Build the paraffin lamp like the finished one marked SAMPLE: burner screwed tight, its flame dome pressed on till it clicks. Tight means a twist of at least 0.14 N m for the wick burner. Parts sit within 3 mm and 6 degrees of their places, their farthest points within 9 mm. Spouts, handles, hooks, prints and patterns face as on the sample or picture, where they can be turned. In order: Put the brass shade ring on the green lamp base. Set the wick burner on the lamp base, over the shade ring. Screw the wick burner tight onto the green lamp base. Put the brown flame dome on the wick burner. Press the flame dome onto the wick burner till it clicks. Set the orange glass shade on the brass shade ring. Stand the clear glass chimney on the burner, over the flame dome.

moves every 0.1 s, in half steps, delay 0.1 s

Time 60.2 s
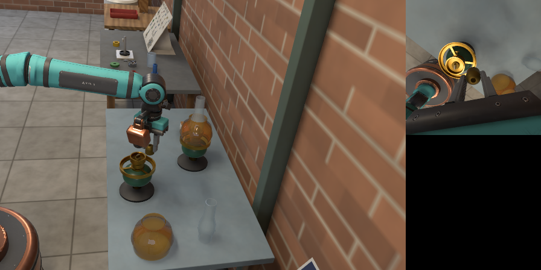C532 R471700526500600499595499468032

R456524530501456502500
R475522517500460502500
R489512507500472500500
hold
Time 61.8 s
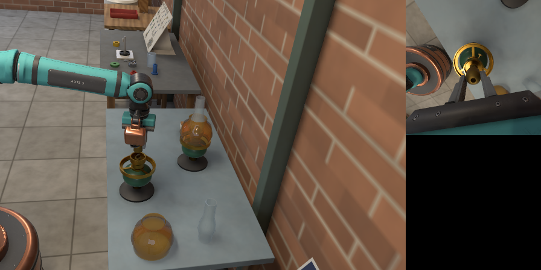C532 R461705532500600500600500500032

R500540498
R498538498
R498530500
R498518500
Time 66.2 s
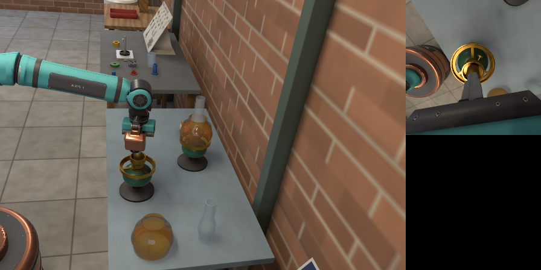C532 R462711532501600500600499500000

R498494500500496502500
R498476496500490500500
R502466482500476498500
R507460464500464498540
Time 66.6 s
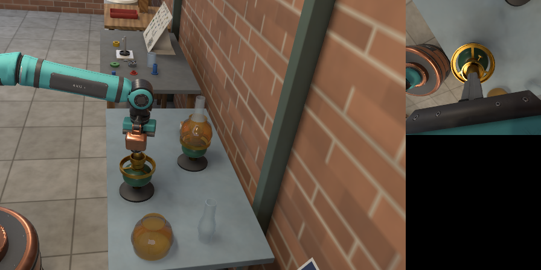C532 R462710532499600500600501502000

R516468439500456500540
R525478416500454500540
R530490400500454500540
R531504394500454500540
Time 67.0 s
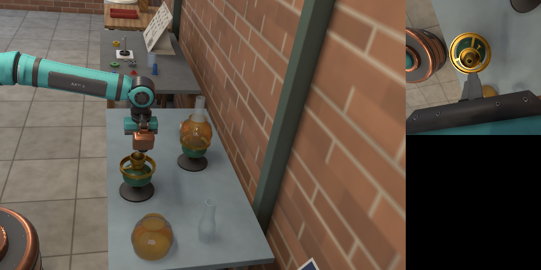C532 R465704523500600500596500527008

R533518395500452500540
R532526396498452499540
R532532397498452499527
R532536397498454499500
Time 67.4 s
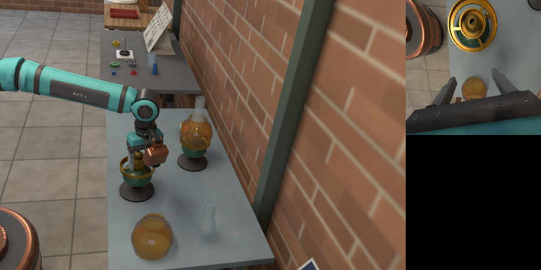C532 R471707504500600501584500554089

R534538398500454500500
R534538400500454500500
R534538401499454499500
R532538403499454498500
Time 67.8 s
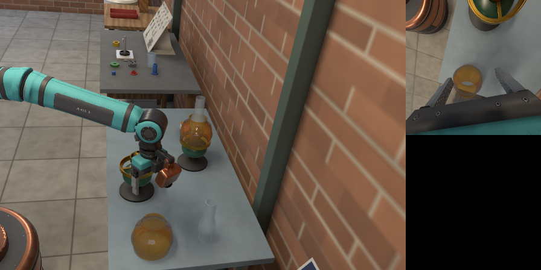C532 R477714486499600501566500576096

R529536411499452498500
R525534424500452500500
R517526448499452498500
R510520467499456498500
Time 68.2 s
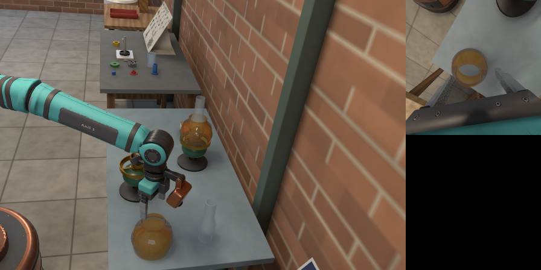C532 R483721469500600501541500591096

R504510488497470499500
R499502496
hold
R496496501500500500500
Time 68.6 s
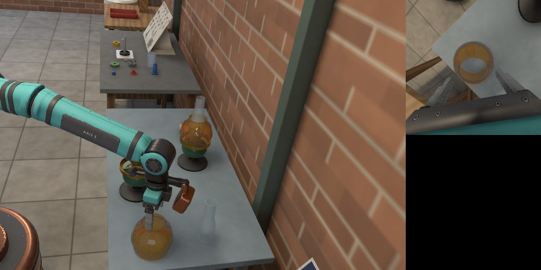C532 R485724465500600500521500598096

hold
R498498502
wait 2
R498496502
R499496504
hold
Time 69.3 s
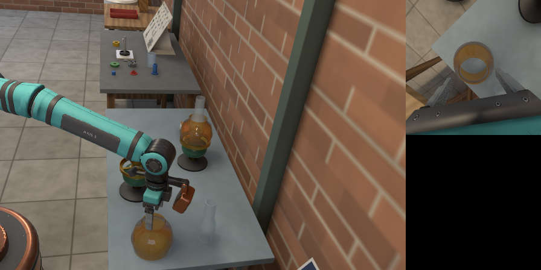C532 R485724465500600500521500598096

hold
hold
R496504501
R496512501
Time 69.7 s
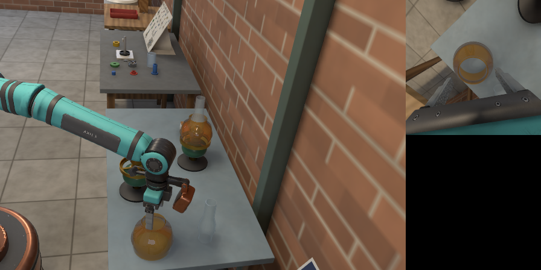C532 R485724466500600500521500598096

R494526501
R495534503
R497534503
R498524502
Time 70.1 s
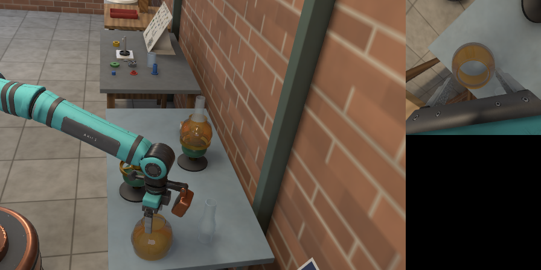C532 R484729466500600500521500598096

R498514500
R498506500
R498502500
hold
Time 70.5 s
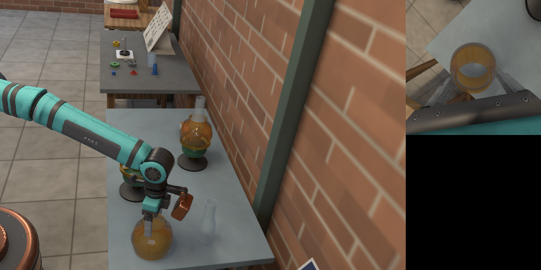C532 R484732466500600500521500598096

R498498502500500500474
hold
hold
hold
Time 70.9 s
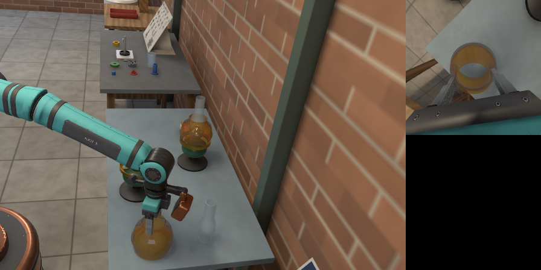C532 R484732466500600500521500598078

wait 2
R498484500500500500504
R497472503
R495454507
R492442518
R487422535
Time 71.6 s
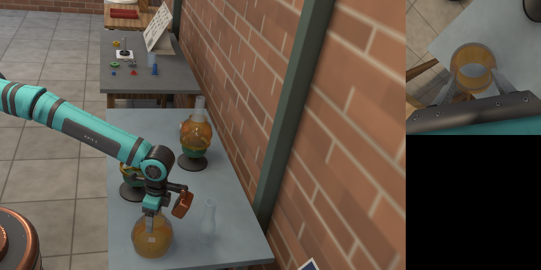C532 R484729466500600500521500598078

R485406552500498498500
R479394566
R478392572
R477390576500498500500
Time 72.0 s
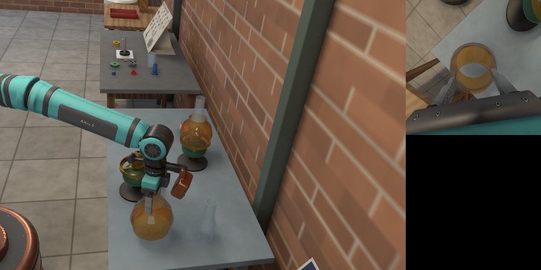C532 R482714474500600500520500598078

R475394577
R473396579
R471398581
R470402585
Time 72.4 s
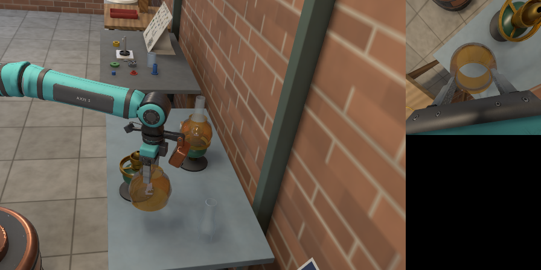C532 R478695487500600500519500598078

R467406590500498500500
R464418597
R461432605
R456458612
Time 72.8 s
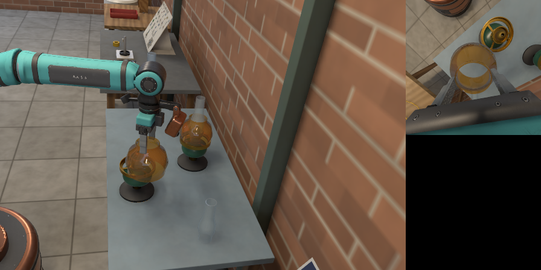C532 R472679503500600499519501598078

R455482616502498500500
R456510610
R463526596
R474532568
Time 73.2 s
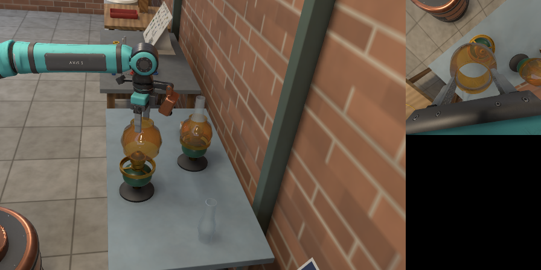C532 R465675523500600500518500598078

R485530541500498500500
R493518518
hold
hold
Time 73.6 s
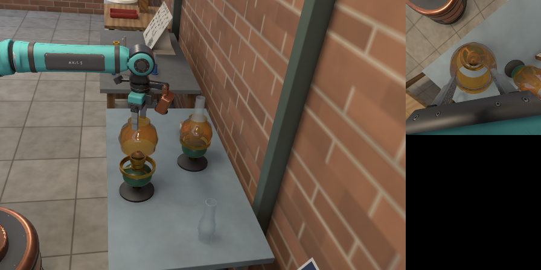C532 R462681533500600500517500599078

hold
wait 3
R497498496
hold
R497496496
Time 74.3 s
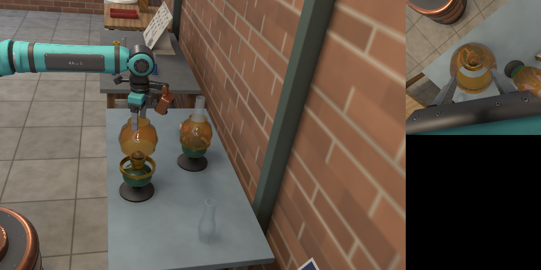C532 R461681533500600500517500599078

hold
hold
R498506500
R498518500
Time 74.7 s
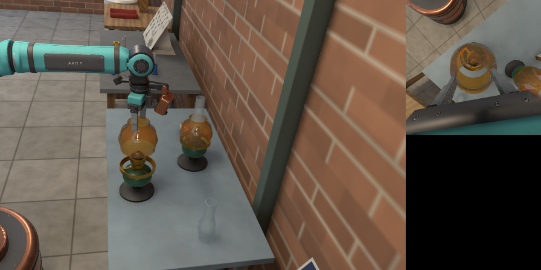C532 R461681532500600500517500599078

R498538502
R498552502
R498562502
R498564500
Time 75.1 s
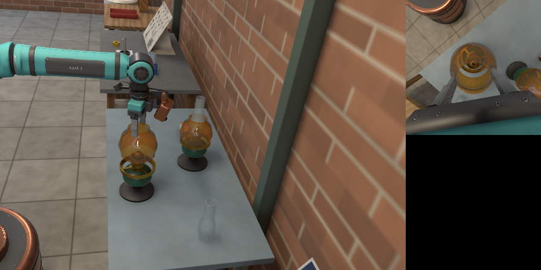C532 R461689533500600500517500599078

R498556498
R498546498
R498532500
R498524500
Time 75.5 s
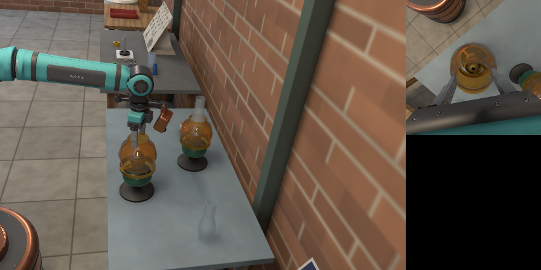C532 R461699532500600500517500599078

R498516500
R498510498
R498504498
hold
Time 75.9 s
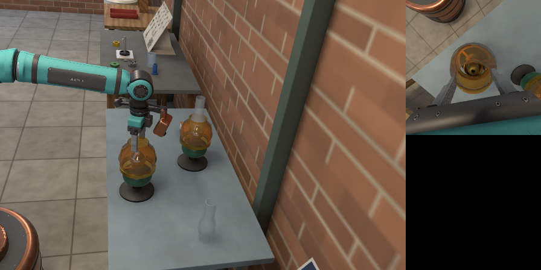C532 R461703533500600500517500599078

R498498500
hold
hold
R498500500500500500514
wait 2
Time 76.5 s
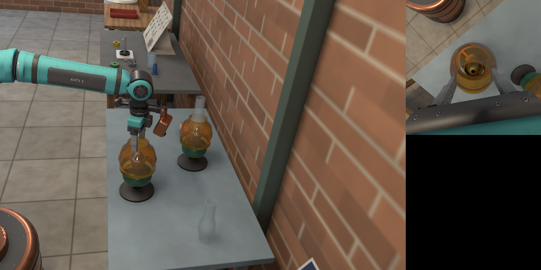C532 R461703533500600500517500599078

hold
R498490498
R498478498
R500468498
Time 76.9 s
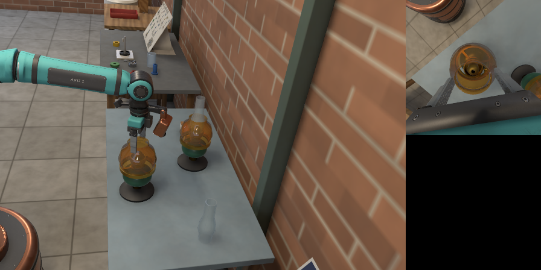C532 R461703533500600500517500599092

R502462498
R512462488
R532466472
R555470452500498500466
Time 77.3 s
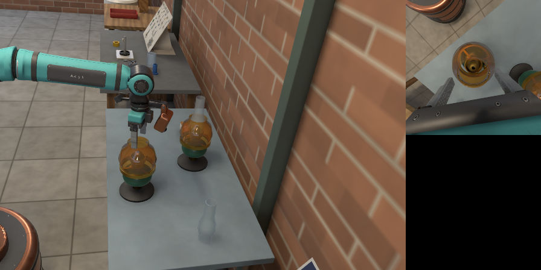C532 R462697532500600500517500599092

R576472434
R588472420
R593474414500498500500
R595482414
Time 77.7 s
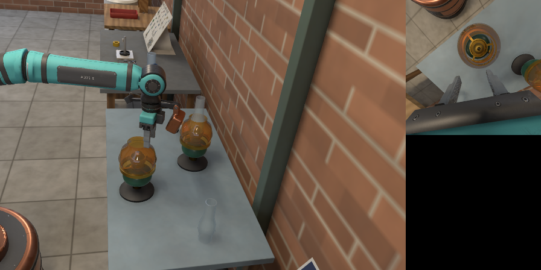C532 R474692522500600500516500599058

R596494414
R596512416500498498500
R595528421
R596540425
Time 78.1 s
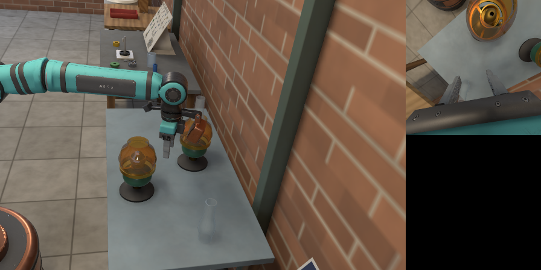C532 R492691506500600500515500599058

R596544425498498500500
R597544427
R596544426500498500500
R593542431500498498500
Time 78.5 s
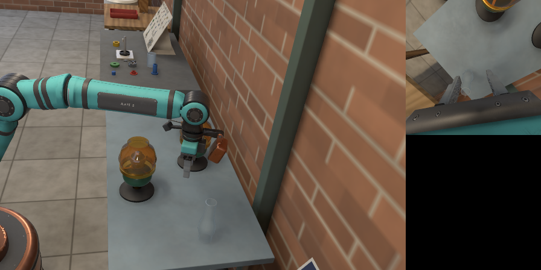C532 R510698493500600500514500599058

R586542434
R570536448500498498500
R548530464
R524518481500498500500
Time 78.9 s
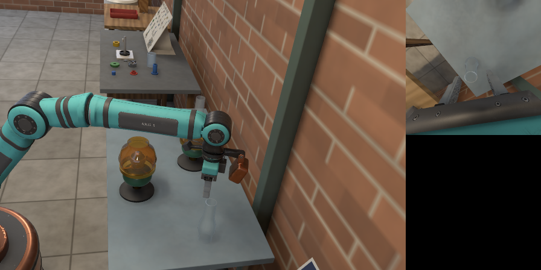C532 R526706481500600500513500599058

R507508493
hold
hold
R498496502
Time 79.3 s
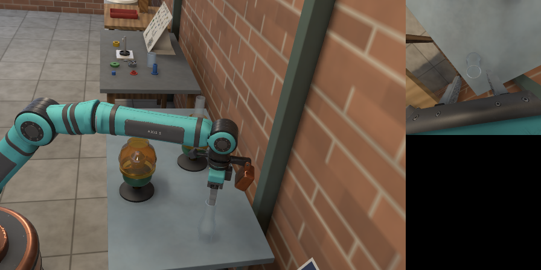C532 R529709478500600501512500599058

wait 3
R496496504
hold
hold
R498496502
hold
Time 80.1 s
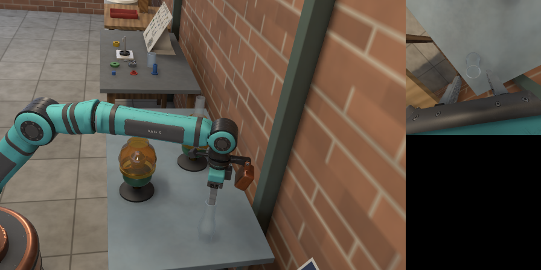C532 R529709478500600500512500599058

hold
R496506502
R496516502
R496534502
R496544500
